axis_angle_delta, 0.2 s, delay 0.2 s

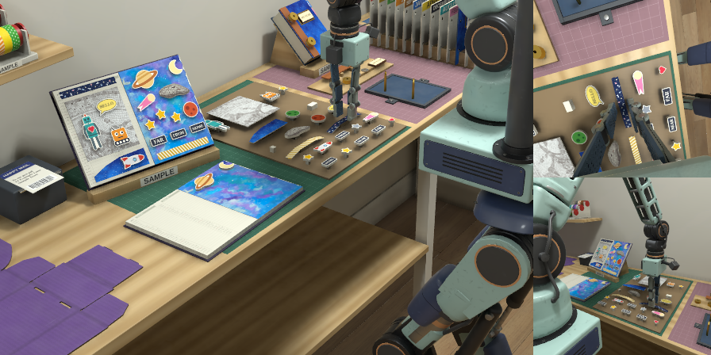R 439 -84 45, -1 0 -100, -100 0 1, 26. Base. Camera -633 1444 917, 57 -66 -49, -77 -63 -4

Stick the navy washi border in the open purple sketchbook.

position: 0.0 -0.1 -1.2; rotation: 0.14 -0.78 0.61 0.1
